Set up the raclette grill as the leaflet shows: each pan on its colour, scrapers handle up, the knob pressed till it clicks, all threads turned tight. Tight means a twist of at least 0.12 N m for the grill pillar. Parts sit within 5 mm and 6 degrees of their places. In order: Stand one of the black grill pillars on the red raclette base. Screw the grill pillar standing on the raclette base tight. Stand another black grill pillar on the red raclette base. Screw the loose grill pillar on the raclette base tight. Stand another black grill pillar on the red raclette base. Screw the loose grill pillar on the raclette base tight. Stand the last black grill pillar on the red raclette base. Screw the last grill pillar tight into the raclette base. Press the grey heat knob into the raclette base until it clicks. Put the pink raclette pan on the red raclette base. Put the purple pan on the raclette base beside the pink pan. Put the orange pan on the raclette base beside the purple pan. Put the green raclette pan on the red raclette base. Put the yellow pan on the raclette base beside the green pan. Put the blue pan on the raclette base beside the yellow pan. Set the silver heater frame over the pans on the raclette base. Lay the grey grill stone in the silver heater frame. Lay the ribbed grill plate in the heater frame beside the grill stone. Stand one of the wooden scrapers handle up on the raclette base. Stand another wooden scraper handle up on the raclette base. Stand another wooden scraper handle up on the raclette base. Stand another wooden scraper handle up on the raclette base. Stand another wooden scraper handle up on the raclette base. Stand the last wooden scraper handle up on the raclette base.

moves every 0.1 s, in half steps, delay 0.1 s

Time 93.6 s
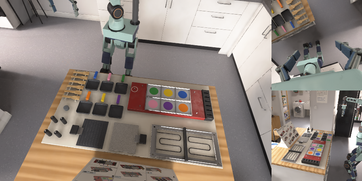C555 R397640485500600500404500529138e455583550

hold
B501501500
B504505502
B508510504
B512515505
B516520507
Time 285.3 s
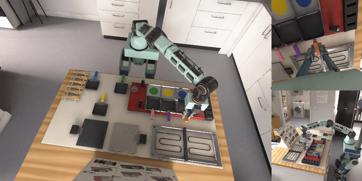C555 R577706347499600500599501487016e531634421

R497518501
R497522501
R500520500
R500516500
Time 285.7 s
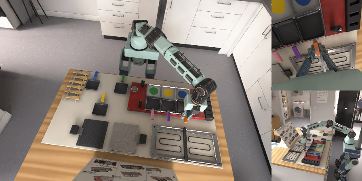C555 R577709347499600500599501487016e530634420

R500512500
R498508499502500501517
R500504500
hold
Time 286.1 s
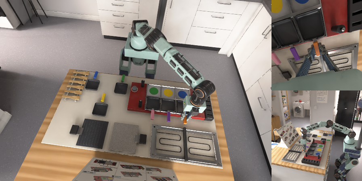C555 R577713347499600500599501487017e530636420

hold
hold
hold
R500490500
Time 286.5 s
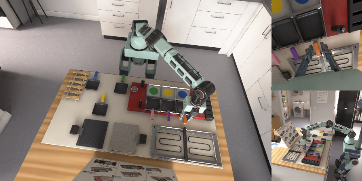C555 R577713347499600501599501487033e531636420

R500480500
R497464503500504500500
R491450507500510500500e484478509
R476438521500524500500e466454518
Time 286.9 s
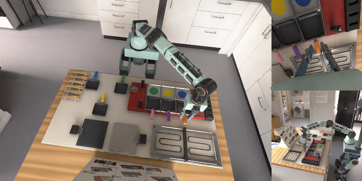C555 R577707347499600501599501485033e531634420

R458438534500538500506
R441442549500556500500
R426448561500570500500
R419456567502578501500
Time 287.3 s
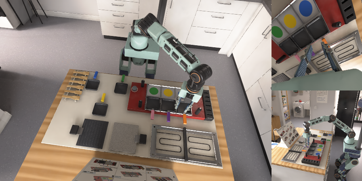C555 R567694356500600500588500452039e520620427

R419462569502580501500
R417472569502580501500
R416478570503580499500
R416484570503580499500
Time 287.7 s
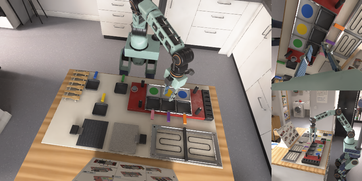C555 R548687371500600499544499410039e509601445

R417490569502580501500
R417498569502580501500
R417506569504582501500
R416514570504582501500
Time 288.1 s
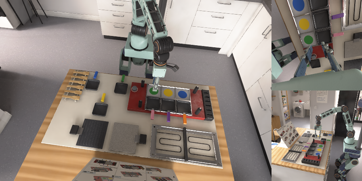C555 R530686387500600499484499401039e507589465

R417520569502580501500
R416526570501580503500
R416532570501580503500
R417540569502578501500
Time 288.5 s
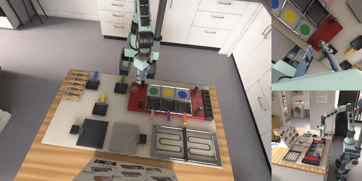C555 R512691402500600499430499429039e509584480

R417546569502578501500
R418552567501578503500
R423556564501574503500
R437550554499562502500
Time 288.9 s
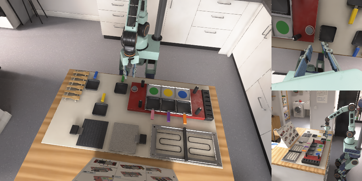C555 R494702417500600500402500482039e510582488

R452542541499546502500
R470528526502528501500
R485516512502514501500
hold
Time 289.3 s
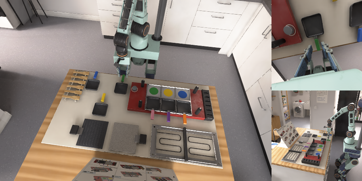C555 R484710425500600500401500512039e508582488

R499502502
R500500500
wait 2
R501508498
R501516498500502500500
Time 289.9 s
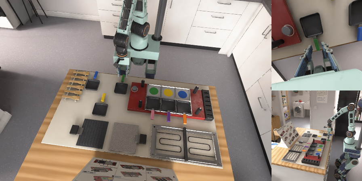C555 R484710425499600500401499513039e507583488

R500526500
R498532499
R498532499498500499500
R500528500
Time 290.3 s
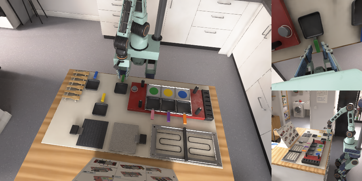C555 R484715425499600500401499514039e505583484

R500520500
R500512500
R500506500
hold
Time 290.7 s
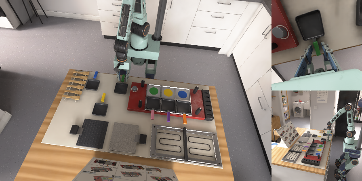C555 R484720425500600500401500514039e503584481

hold
R500500500500500500469
hold
hold
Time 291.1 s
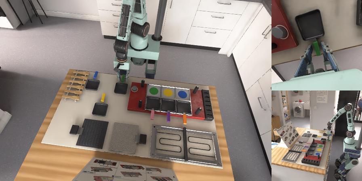C555 R484720425500600500401500514035e503584480

hold
hold
hold
hold
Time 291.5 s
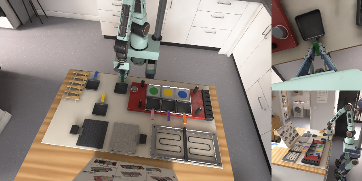C555 R484720425500600500401500514016e503584480

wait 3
Re512500496
hold
Re515500494
hold
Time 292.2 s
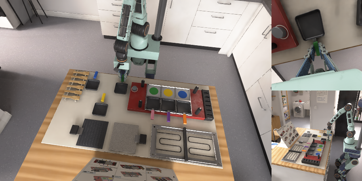C555 R484720425500600500401500514016e504584480

Re513502494
R500494500
R500486500
R503470499
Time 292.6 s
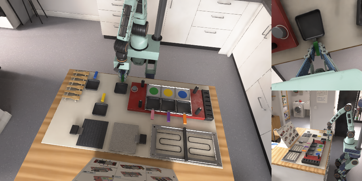C555 R484720425500600500401500514016e507584479

R510454497
R525434496
R540418495
R558412492
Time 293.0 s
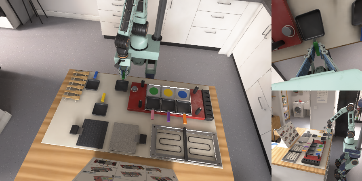C555 R487710424500600499401500514016e510582487

R572412489
R585422487
R596438487
R605460484e498500506
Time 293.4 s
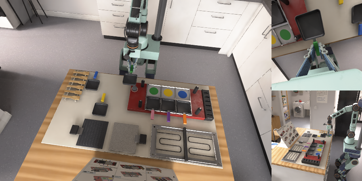C555 R502691422499600499401499514016e514581500

R610486483
R608516482
R598540485501500498500
R582556488
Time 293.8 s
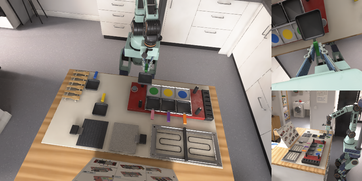C555 R525687419499600500401499514016e515581498

R558562491
R535560495
R516552497
R504538499
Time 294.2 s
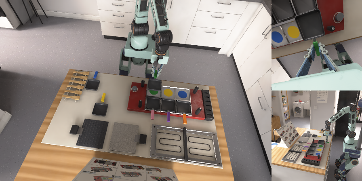C555 R539700417499600500401499514016e517582487

R500524500
R500512500
hold
hold
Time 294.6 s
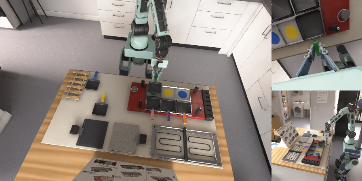C555 R539706417499600500401499514016e518583484

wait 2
R498506499
R498512499
R498518499498500499500
R498522499
